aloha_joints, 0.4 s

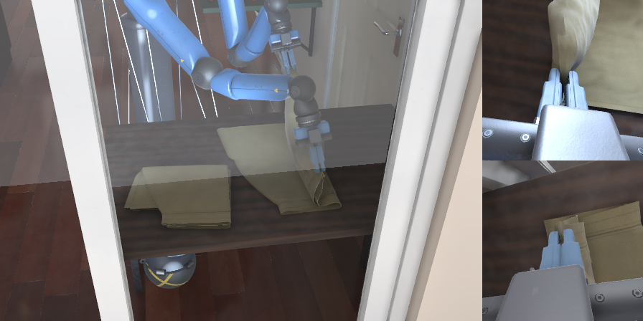R joints -7 45 58 -13 -78 50, 775 -176 127, 44 -16 -88, -64 -74 -19, 5. L joints -13 9 139 10 -113 -23, 479 85 233, 52 -28 -81, -64 -75 -15, 9. Torso joints 630. Base. Camera 1423 -1279 1037, -53 62 -58, 76 65 0
[-0.234, 0.156, 2.434, 0.169, -1.967, -0.409, 0.09, -0.125, 0.789, 1.019, -0.221, -1.368, 0.876, 0.05, 0.630, 0.000, 0.000, 0.000]

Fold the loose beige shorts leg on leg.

[-0.147, 0.200, 2.416, 0.224, -1.981, -0.459, 0.06, -0.168, 0.894, 0.852, -0.250, -1.295, 0.947, 0.00, 0.630, 0.000, 0.000, 0.000]
